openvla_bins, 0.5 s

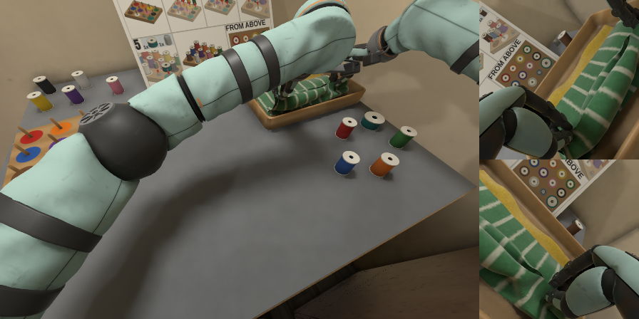R 261 -206 493, -1 54 84, -34 -79 50, 0, tips 14 37 103, 18 49 106, 5 48 105. L 103 -155 451, -2 54 84, 17 83 -53, 0, tips 13 -37 102, 19 -47 105, 3 -47 104. Base. Head 0 28. Camera 314, 0 -60 -80

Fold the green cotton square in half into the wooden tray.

131 140 135 128 128 128 0 128 128 128 128 128 128 128 128 128 130 141 137 127 129 127 0 128 128 128 128 128 128 128 128 128 128 128 128 128 128
